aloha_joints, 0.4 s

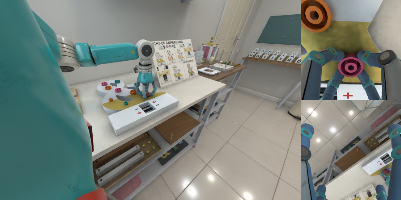R joints 99 16 -53 88 98 -109 5, 351 47 383, 0 0 -100, 0 100 0, 126, tips 0 -73 123, 72 0 123, 0 72 123, -72 0 123. L joints 15 55 -18 100 -123 94 67, 396 439 44, 0 1 -100, 72 69 1, 32, tips 0 22 123, 22 0 122, 0 -23 122, -23 0 123. Torso joints 526. Base. Head 52 34. Camera 131 69 318, 51 65 -57, 78 -62 0
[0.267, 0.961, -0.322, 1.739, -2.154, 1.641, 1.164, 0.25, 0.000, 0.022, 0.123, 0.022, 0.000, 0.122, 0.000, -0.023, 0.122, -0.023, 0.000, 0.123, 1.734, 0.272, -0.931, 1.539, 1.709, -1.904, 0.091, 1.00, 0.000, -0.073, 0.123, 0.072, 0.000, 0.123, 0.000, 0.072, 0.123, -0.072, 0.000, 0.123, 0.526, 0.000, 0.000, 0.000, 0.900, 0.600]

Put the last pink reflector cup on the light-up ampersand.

[0.270, 0.978, -0.308, 1.766, -2.135, 1.663, 1.176, 0.33, 0.000, 0.029, 0.123, 0.029, 0.000, 0.123, 0.000, -0.030, 0.123, -0.030, 0.000, 0.123, 1.734, 0.272, -0.931, 1.540, 1.709, -1.904, 0.092, 1.00, 0.000, -0.073, 0.123, 0.072, 0.000, 0.123, 0.000, 0.072, 0.123, -0.072, 0.000, 0.123, 0.526, 0.000, 0.000, 0.000, 0.898, 0.597]
